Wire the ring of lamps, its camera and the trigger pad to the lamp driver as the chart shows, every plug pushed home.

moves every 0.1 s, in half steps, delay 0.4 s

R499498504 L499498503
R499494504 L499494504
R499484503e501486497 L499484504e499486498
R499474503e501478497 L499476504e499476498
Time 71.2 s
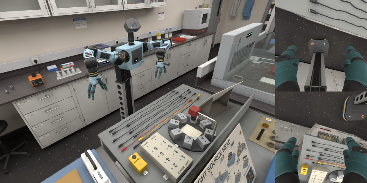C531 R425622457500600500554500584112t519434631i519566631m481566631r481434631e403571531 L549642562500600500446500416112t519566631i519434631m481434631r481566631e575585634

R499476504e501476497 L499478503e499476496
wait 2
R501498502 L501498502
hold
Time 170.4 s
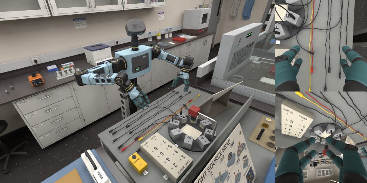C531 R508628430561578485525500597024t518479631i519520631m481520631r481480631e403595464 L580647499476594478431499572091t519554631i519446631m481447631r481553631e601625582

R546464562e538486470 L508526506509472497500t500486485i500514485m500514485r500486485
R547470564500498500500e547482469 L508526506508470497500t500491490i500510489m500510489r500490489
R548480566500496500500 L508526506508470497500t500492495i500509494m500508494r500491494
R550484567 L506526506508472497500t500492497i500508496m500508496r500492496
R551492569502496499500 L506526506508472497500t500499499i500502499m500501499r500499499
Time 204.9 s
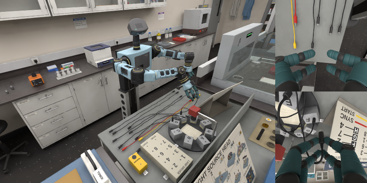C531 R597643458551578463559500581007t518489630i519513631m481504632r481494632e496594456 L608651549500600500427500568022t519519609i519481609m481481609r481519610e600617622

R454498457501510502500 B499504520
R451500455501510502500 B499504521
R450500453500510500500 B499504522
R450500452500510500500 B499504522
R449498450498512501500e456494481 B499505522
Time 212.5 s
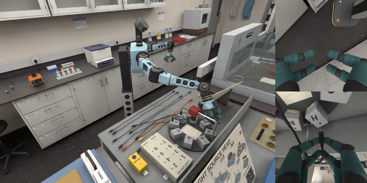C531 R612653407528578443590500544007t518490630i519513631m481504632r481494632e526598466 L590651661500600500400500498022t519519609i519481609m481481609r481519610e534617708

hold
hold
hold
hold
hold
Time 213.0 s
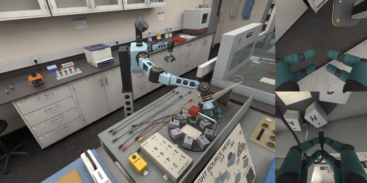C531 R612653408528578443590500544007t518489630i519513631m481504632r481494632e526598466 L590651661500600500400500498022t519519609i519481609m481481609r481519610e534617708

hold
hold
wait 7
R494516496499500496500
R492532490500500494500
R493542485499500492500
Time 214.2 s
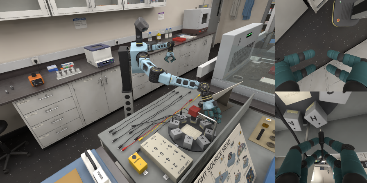C531 R612653408528578443590500544007t518489630i519513631m481504632r481494632e526598466 L590651661500600500400500498022t519519609i519481609m481481609r481519610e534617708

R495538485501500491500
R498530488500500494500t500515493i500476488m500473483r500525485
R499522490t501517492i500472485m500470480r500529482
R501512491t501512495i500480490m500477486r500521488
R502506493
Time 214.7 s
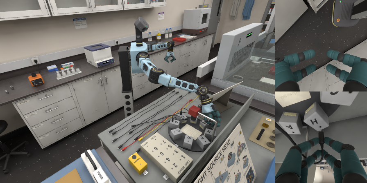C531 R612659405531576443590497544007t518489630i519513631m481504632r481494632e526599466 L590651661500600500400500498022t519519609i519481609m481481609r481519610e534617708

R503504495t500512495m500477487
R503504495e516498505
R502504493
R502502493
R499504496
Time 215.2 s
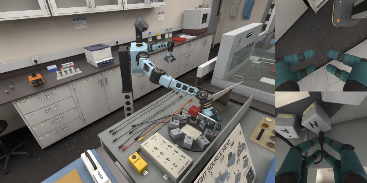C531 R613664403532576443590495544007t519489630i519513631m481504632r481494632e528601467 L590651661500600500400500498022t519519609i519481609m481481609r481519610e534617708

R498506501
R497506503t500513494i500478489m500475485r500523487
R497508505t500516492i500474486m500472481r500527483
R497508503t500519491i500470483m500468478r500530480
R497508503t500521489i500467480m500465474r500534476
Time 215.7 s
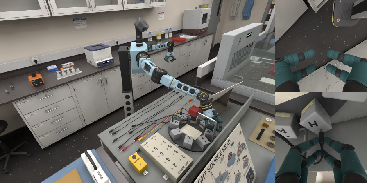C531 R613665401532576443590495544007t519489630i519513631m481504632r481494632e531601468 L590651661500600500400500498022t519519609i519481609m481481609r481519610e534617708

Rt500523487i500464476m500462470r500536472
Rt500525485i500461472m500460466r500539468
hold
hold
R496510501
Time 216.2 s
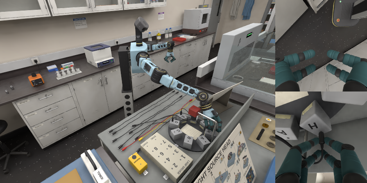C531 R613666402532576443590495544006t518490630i519513631m481504632r481494632e531601468 L590651661500600500400500498022t519519609i519481609m481481609r481519610e534617708

R496514501
R496518501
R497522499
hold
hold
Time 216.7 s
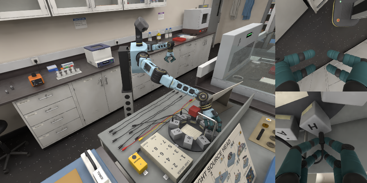C531 R613666402532576443590494544006t518491629i519513631m481504632r481494631e531601468 L590651661500600500400500498022t519519609i519481609m481481609r481519610e534617708

R499516496
R499510496
R499506496
R499500496
R497500499
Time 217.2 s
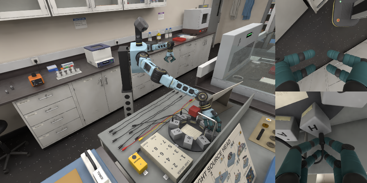C531 R613666402533576443590494544006t517491629i519513631m481504632r481494631e532601468 L590651662500600500400500498022t519519609i519481609m481481609r481519610e534617708

hold
R496504501
R496508501
hold
hold
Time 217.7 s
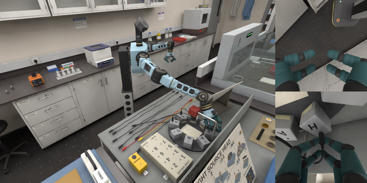C531 R613666402532576443590495544006t518491629i519513631m481504632r481494631e531601468 L590651661500600500400500498022t519519609i519481609m481481609r481519610e534617708

hold
R497508499
hold
hold
hold
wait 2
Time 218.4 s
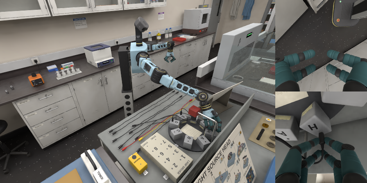C531 R613666402532576443590494544006t518491629i519513631m481504632r481494631e531601468 L590651661500600500400500498022t519519609i519481609m481481609r481519610e534617708

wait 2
R497512499
R497518499
R497522499
R497524499
R499524498
hold
R499518496
R499512496
R499504496
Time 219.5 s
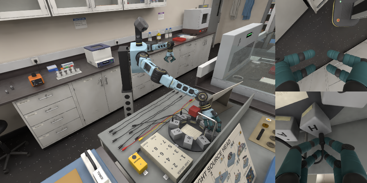C531 R613666402533575443590494544006t517491629i519513631m481504632r481494631e532602468 L590651662500600500400500498022t519519609i519481609m481481609r481519610e534617708

R499500496
R497498499
R497500499
R496504501
R496508501
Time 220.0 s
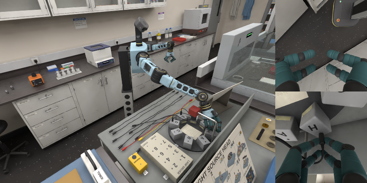C531 R613666402532576443590495544006t517491629i519513631m481504632r481494631e532601468 L590651661500600500400500498022t519519609i519481609m481481609r481519610e534617708

hold
hold
hold
hold
hold
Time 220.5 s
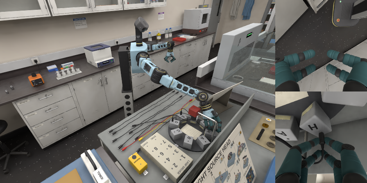C531 R613666402532576443590495544006t518491629i519513631m481504632r481494631e531601468 L590651661500600500400500498022t519519609i519481609m481481609r481519610e534617708

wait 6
R498510501
R498514501
R498518501
R497522499
R497526499
R499528498
hold
hold
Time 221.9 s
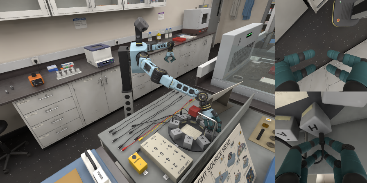C531 R613666402533576443590494544006t517491629i519513631m481504632r481494631e531601468 L590651661500600500400500498022t519519609i519481609m481481609r481519610e534617708

R499520496
R499512496
R499504496
R499498496
R499498498
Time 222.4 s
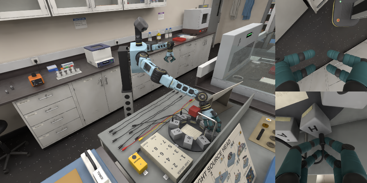C531 R613667402533575443590494544006t517491629i519513631m481504632r481494631e532602468 L590651662500600500400500498022t519519609i519481609m481481609r481519610e534617708

hold
R498504501
R496506501
hold
R498506501
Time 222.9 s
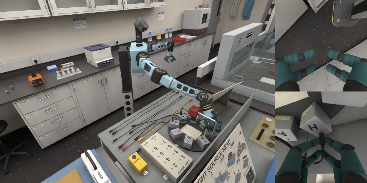C531 R613666402532576444590495544006t517491629i519513631m481504632r481494631e531601468 L590651661500600500400500498022t519519609i519481609m481481609r481519610e534617708

hold
hold
R498504501
R498502501
R498500501500502500500
R498500501500504500500
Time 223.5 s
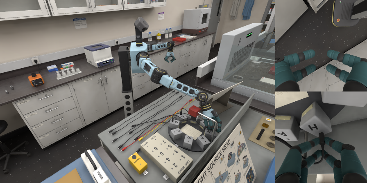C531 R613666402532576443590495544006t517491629i519513631m481504632r481494631e531601468 L590651661500600500400500498022t519519609i519481609m481481609r481519610e534617708

R498498501499508503500
R499498503499512503500
R497498503499518503500
R497498503499520503500
R497498503499516503500
R499498503499508503500
hold
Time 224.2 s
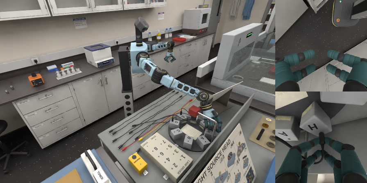C531 R613666402528576441592496539006t518491629i519513631m481504632r481494631e533602469 L590651661500600500400500498022t519519609i519481609m481481609r481519610e534617708

Rt501521488i500463476m500462470r500536472
Rt501516492i500470483m500469478r500530480
R497500503t501510496i500479490m500477486r500522488
R497502503r500521488
R496506501t501513494i500475487m500474483r500525485
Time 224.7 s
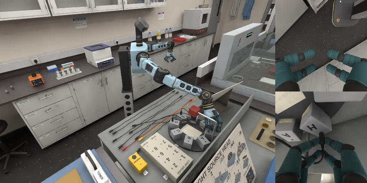C531 R613666402522576439595497531006t518491629i519513631m481504632r481494631e536602470 L590651661500600500400500498022t519519609i519481609m481481609r481519610e534617708

R498510501t500516492i500471484m500470479r500529481
R498514501t500519491i500468481m500467476r500532478
R498516501t500521489i500465478m500464472r500535474
R498518501t501523487i500462474m500461468r500538470
R499522498t501524486i500460472m500460466r500539468
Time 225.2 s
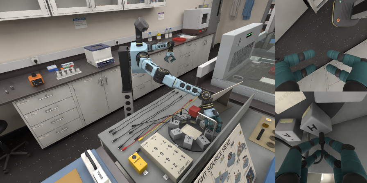C531 R613666402522576439595497531007t518490629i519514631m481504632r481494632e536602470 L590651661500600500400500498022t519519609i519481609m481481609r481519610e534617708

R499524498
hold
hold
R499518496
R499512496
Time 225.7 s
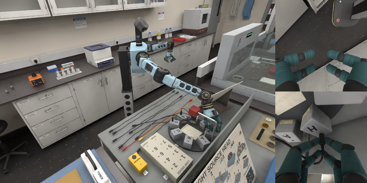C531 R613667402522576439595497531006t517491629i519513631m481504632r481494631e536603470 L590651662500600500400500498022t519519609i519481609m481481609r481519610e534617708

R499506496
R499502496
hold
hold
R497506499
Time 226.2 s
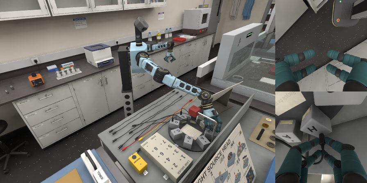C531 R613667402522576439595497531006t517491629i519513631m481504632r481494631e536603470 L590651662500600500400500498022t519519609i519481609m481481609r481519610e534617708

R497510499
hold
hold
hold
R497508499
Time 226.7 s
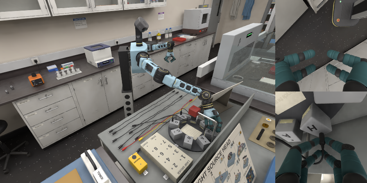C531 R613666402522576439595497531006t518491629i519513631m481504632r481494631e536602470 L590651661500600500400500498022t519519609i519481609m481481609r481519610e534617708

R497504499
R499502498
R499500498
R497498499
R497496499
hold
Rt501521488i500463475m500462469r500536472
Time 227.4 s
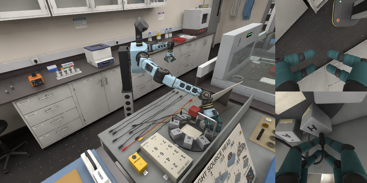C531 R613666402522576439595497531006t518491629i519513631m481504632r481494631e536602470 L590651661500600500400500498022t519519609i519481609m481481609r481519610e534617708

Rt501516492i500470483m500469478r500530480
Rt500510496i500479490m500477486r500522488
Rm500478487r500521488
hold
hold
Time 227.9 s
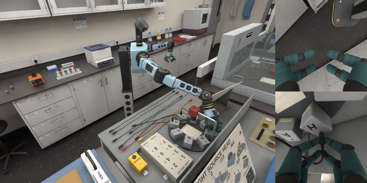C531 R613666401522576439595498531006t518491629i519513631m481504632r481494631e536602470 L590651661500600501400500498022t519519609i519481609m481481609r481519610e534617708

hold
R496498501
hold
hold
hold
R497500503
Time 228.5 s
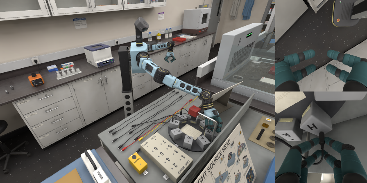C531 R613666401522576439595498531007t518490630i519514631m481504632r481494632e536602470 L590651661500600500400500498022t519519609i519481609m481481609r481519610e534617708

R497502503
R496506501
R497508499t501514494i500475487m500474483r500525485
R497510499t501516492i500471484m500470479r500529481
R499512498t501519491i500468481m500467476r500532478
R499514496t500521489i500465478m500464472r500535474
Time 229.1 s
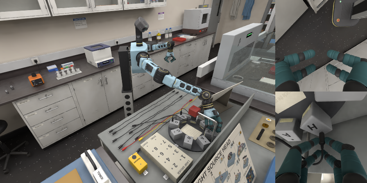C531 R613666402522576439595497531007t518490630i519514631m481504632r481494632e536602470 L590651661500600500400500498022t519519609i519481609m481481609r481519610e534617708

R499516496t500523487i500462474m500461468r500538470
R500518494t500524486i500460472m500460466r500539468
R500520494
hold
R499516496
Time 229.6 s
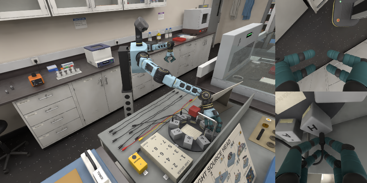C531 R613666402522576439595497531006t518491629i519513631m481504632r481494632e536603470 L590651661500600500400500498022t519519609i519481609m481481609r481519610e534617708

R497506499
R496502501
R496496501e497488499
R497492503e499488498
hold
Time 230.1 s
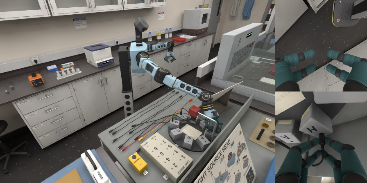C531 R613668401522576439595497531006t518491629i519513631m481504632r481494631e537603471 L590651661500600500400500498022t519519609i519481609m481481609r481519610e534617708

Rt501521488i500463475m500462470r500536472
R495496504t501518491i500468481m500467476r500532478
R497500503t500520489i500465477m500464472r500535474
Rt500523487i500462474m500461468r500538470
Rt500518491i500468481m500467476r500532478
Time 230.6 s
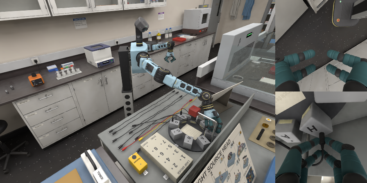C531 R613667401522576439595498531006t518491629i519513631m481504632r481494631e536602470 L590651661500600501400500498022t519519609i519481609m481481609r481519610e534617708

Rt500513494i500475487m500474483r500525485
Rt500515493i500472485m500470480r500528482
Rt500518491i500468481m500467476r500532478
Rt500519490i500467480m500466475r500533477 L499500496500502500500
Rt500513494i500475487m500476484r500523485 L509504470500510500500e526502485
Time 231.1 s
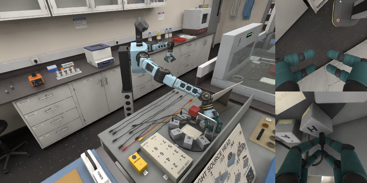C531 R613667401522576439595498531007t518491629i519514631m481504632r481494632e537602470 L590651661500600500400500498022t519519609i519481609m481481609r481519610e534617708

Rt500500499i500492496m500498495r500503496 L519510439500518500500e549498471
Rt500490501i500505499m500514498r500488499 L527512417499524498500e564494459
Rt500489502i500507500m500515499r500486500 L529512410499528498500e567490454
Rt501490502i500507500 L526512409497528499500e566498446
Rt500496501m500507501 L526512409497528499500e562506439
R494496506i500501500 L526514409497528499500e559498438
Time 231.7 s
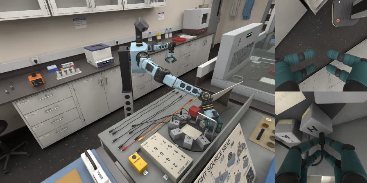C531 R613667401522576439595498531009t518489629i519514631m481506631r481493630e537602470 L593652654500600501400500505022t519519609i519481609m481481609r481519610e538617706

R494496513t500501499r500498500 L526512415499526498500e553492440
R491490518t500501500r500498500 L516508442499518498500e536492458
R491480522
R488462527r500499500
R486446534r500500501
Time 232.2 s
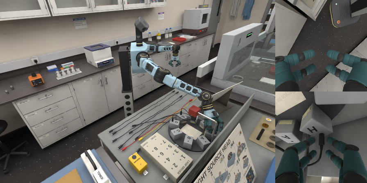C531 R613668402522576439595498531026t518479631i519521631m481519631r481480631e536602470 L600656633499600500404499527022t519519609i519481609m481481609r481519610e553617694

R485430537r500501500
R485422543500498500500
R490420558500488500500
R494420576500478500500
R498422587500472500500
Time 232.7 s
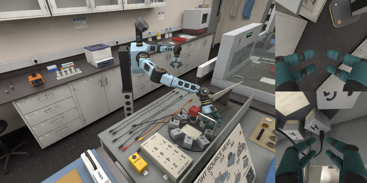C531 R610661407522576439595498531024t518480631i519520631m481520631r481479631e530599467 L602656627500600500405500532022t519519609i519481609m481481609r481519610e557616689

R498422594501468502500
R498424594501468502500 L499500503
R500426593501468502500
R500426593501468502500
R500426593501468502500
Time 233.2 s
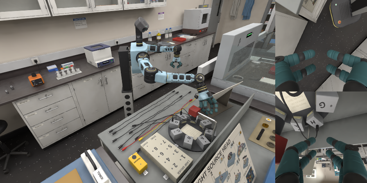C531 R609643422530576442590497543024t518480631i519520631m481520631r481480631e517597464 L602656627500600500405500532022t519519609i519481609m481481609r481519610e557616688

R499424596501466502500
R499426596500466500500
R497434598500466500500
R499444602501464502500
R499456608501462502500
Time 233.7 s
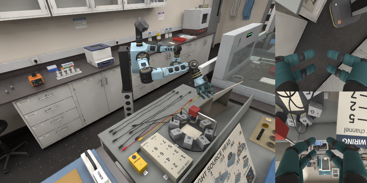C531 R609626443543576451576498565024t518480631i519520631m481520631r481480631e510596463 L602656627500600500405500532022t519519609i519481609m481481609r481519610e557616688

R500468612501460502500
R499478616501460502500
R498486619501458502500
R497490621501458502500
R497490623501456502500
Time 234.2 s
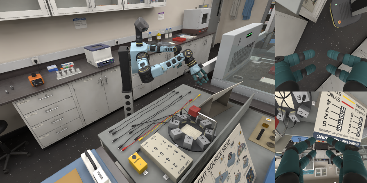C531 R609613466554576464556499583024t518480631i519520631m481520631r481480631e509595463 L602656627500600500405500532022t519519609i519481609m481481609r481519610e558616688

R497490623501456502500
R497492623503456501500
R497492621503458501500
R497492623503458501500e544480511
R497490623500456500500
